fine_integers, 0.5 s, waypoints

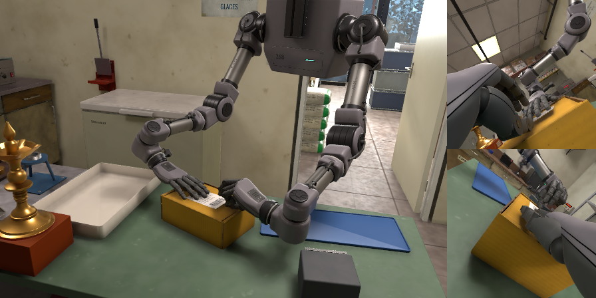R 526 -87 36, -1 31 -95, -10 95 31, 32, tips 55 104 74, 31 145 95, 5 157 98, -20 146 95, -44 121 86. L 515 89 113, 9 -86 -49, -2 49 -87, 19, tips 15 -27 124, 22 -62 125, 5 -61 125, -11 -40 66, -27 -38 59. Base. Camera 1206 711 607, -69 -64 -35, -69 73 3
52572,-8738,3557,-1636,30956,4886,3219,5541,10373,7408,3054,14511,9454,500,15672,9772,-2031,14643,9515,-4406,12107,8597,51505,8850,11317,-969,26564,-15431,1889,1519,-2750,12402,2175,-6157,12502,500,-6121,12542,-1128,-3973,6554,-2710,-3787,5935,0,0,0

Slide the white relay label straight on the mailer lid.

52112,-9450,2335,-1430,31251,4096,1592,5574,10421,7420,2943,13273,10744,500,13797,11629,-1929,13423,10741,-4426,11995,8708,51348,9496,11333,-985,26614,-15379,1397,1522,-3203,12400,2200,-6161,12502,500,-6122,12495,-1132,-4001,6599,-2729,-3779,5881,11,3,-5
